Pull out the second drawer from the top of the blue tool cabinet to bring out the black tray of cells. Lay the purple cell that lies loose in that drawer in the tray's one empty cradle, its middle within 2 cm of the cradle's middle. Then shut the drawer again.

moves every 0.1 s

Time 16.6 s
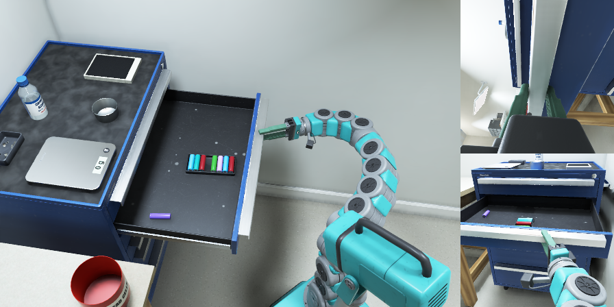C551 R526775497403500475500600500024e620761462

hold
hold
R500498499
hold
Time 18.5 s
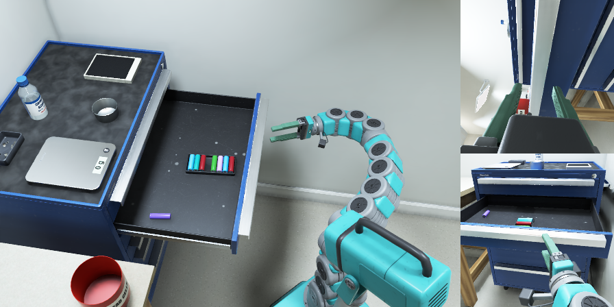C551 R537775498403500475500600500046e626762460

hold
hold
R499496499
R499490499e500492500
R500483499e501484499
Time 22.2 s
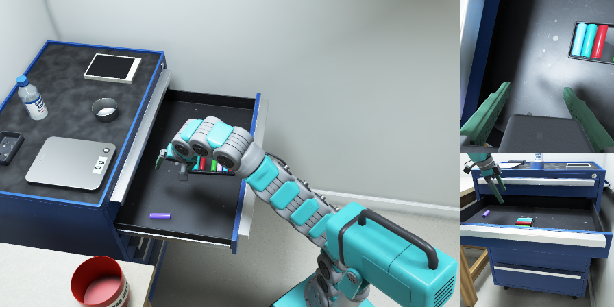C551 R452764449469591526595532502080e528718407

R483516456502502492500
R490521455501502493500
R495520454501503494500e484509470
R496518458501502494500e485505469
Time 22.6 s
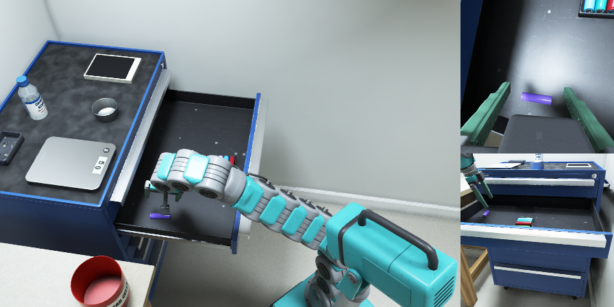C551 R447773429480593529598521499080e518724398

R498513468501501495500e489504477
R499509480501501497500e491505487
R500504490e493504495
R501500497500500499500e497501499
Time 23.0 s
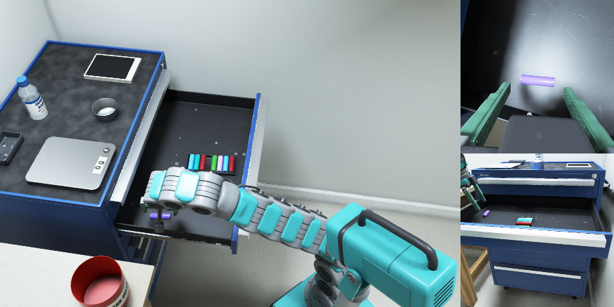C551 R446777421484594531599517498080e515725390

hold
hold
R500505502499500498500
R498512503498500495500e483508512
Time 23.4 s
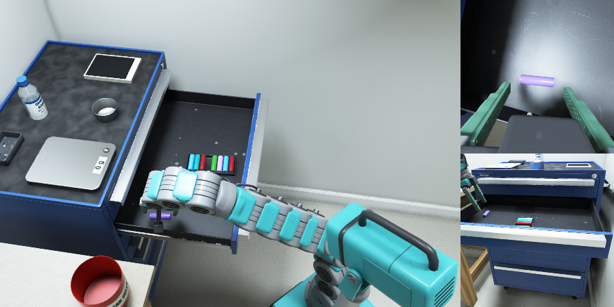C551 R446778421486594530599515498080e514726392

R497517504498499492500e478511513
R498519504498499491500e476511510
R498518505498500492500e480510506
R500514503499500494500e483506501
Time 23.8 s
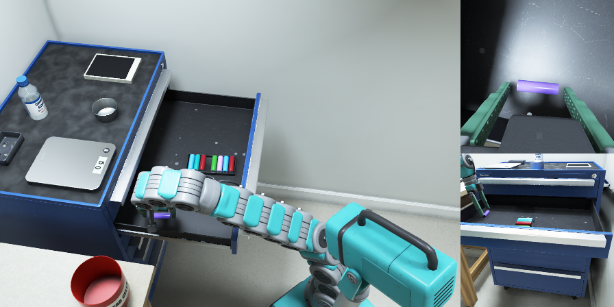C551 R444786424497596526600503499080e504729396

R501508502500500496500e490505499
R502501500500500499500
hold
R501498500500500500475
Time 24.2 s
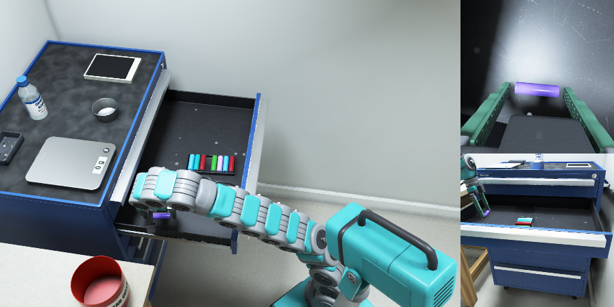C551 R444789424501597526600500499080e502730396

hold
hold
hold
hold
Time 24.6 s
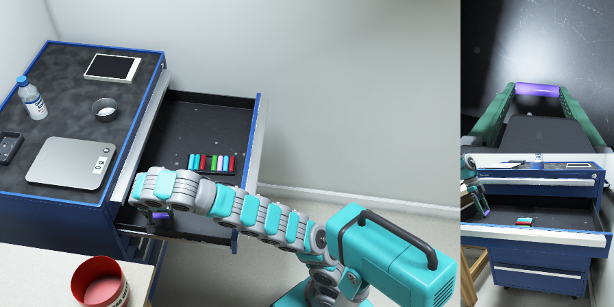C551 R444789424501597526600499499065e502730396

hold
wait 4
R502498501
R503498501
hold
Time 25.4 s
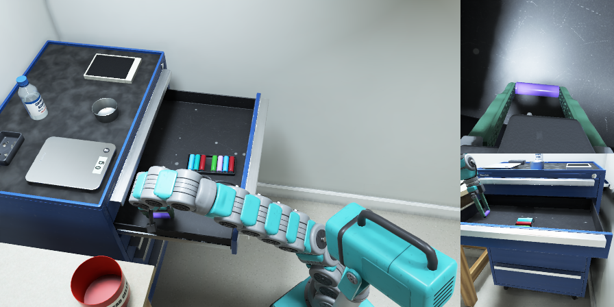C551 R445789424501597526600499499064e502730396

hold
hold
R502493498501500503500
R503487496502500506500
R505479494502500510500
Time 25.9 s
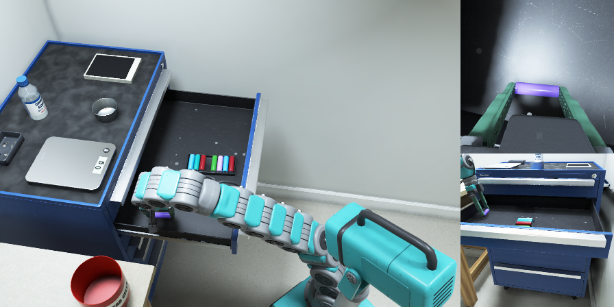C551 R445786423497596527600504499064e506727394

R506477495502502512500
R509479501501506510500
R511489510499510506500
R512495517497514504500
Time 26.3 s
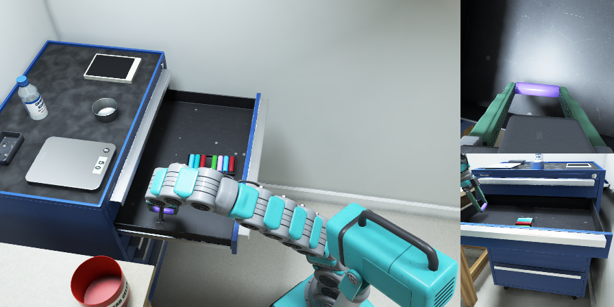C551 R449778424486595529598518490064e517720390

R514499520496516503500
R515499521495516503500
R515499520495517503500
R514499520496517503500
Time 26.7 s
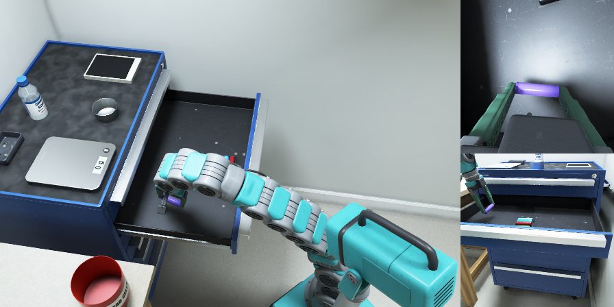C551 R455778433488596525591521464064e520718396

R514499520496517503500
R514498520495516503500
R514498521495516503500
R514498521496517503500
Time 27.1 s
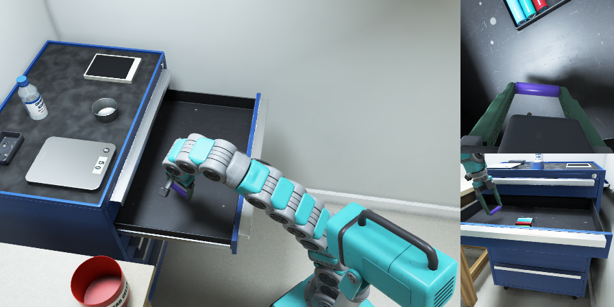C551 R460778441489597522580522444064e523717404

R514498520496517503500
R514498520496516503500
R514499520496516503500
R514499521495517503500
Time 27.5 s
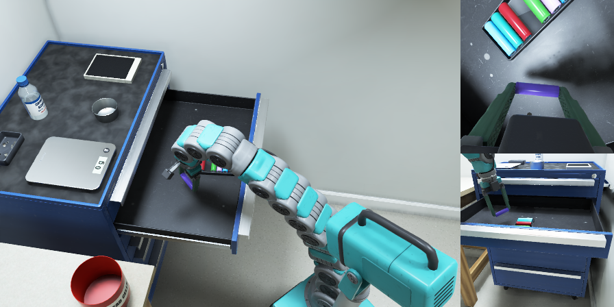C551 R466778450490598518561520424064e527716411

R514498520495517503500
R514498520496516503500
R514499520496516503500
R514499520495517503500
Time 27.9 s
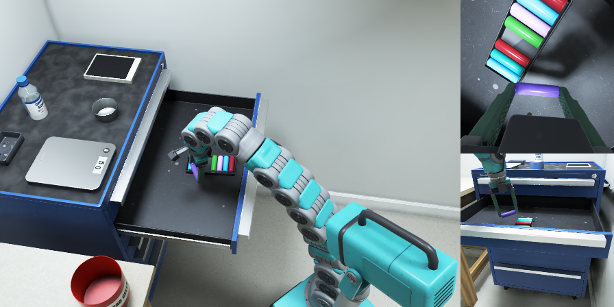C551 R473778461489599513535516408064e530716419

R514499521495517503500
R514499521496516503500
R514499520496516503500
R513499518496516503500
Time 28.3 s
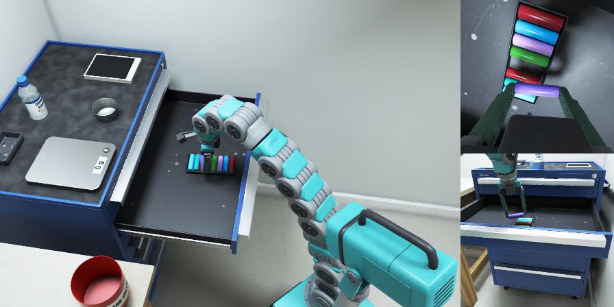C551 R479778470487599509510510401064e535716427

R512499517496514502500
R509499513497510502500
R506499509498507501500
R504498504
